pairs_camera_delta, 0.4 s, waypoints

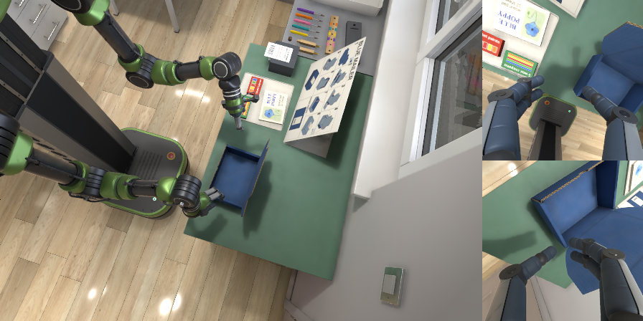R -91 146 1092, 47 2 88, 55 -78 -28, 19, tips 0 -18 143, 12 18 145, -12 19 145. L -2 -158 1141, 18 31 93, 6 94 -33, 60, tips 0 40 147, 12 -36 148, -12 -38 147. Base. Camera 1995, 3 -29 -96

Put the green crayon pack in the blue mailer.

R: position x=+5 y=+31 z=-19 rotation rx=+35.4 ry=+14.9 rz=+36.6 grip=+9 thumb thumb_x=+0 thumb_y=-6 thumb_z=+2 index index_x=+0 index_y=+4 index_z=+1 middle middle_x=+0 middle_y=+3 middle_z=+1 | L: position x=+8 y=-88 z=+89 rotation rx=-2.6 ry=-22.3 rz=-46.4 grip=+12 thumb thumb_x=+0 thumb_y=+5 thumb_z=-1 index index_x=+0 index_y=-8 index_z=-1 middle middle_x=+0 middle_y=-6 middle_z=-1 | base forward=+0 left=-1 turn_left=+0.0
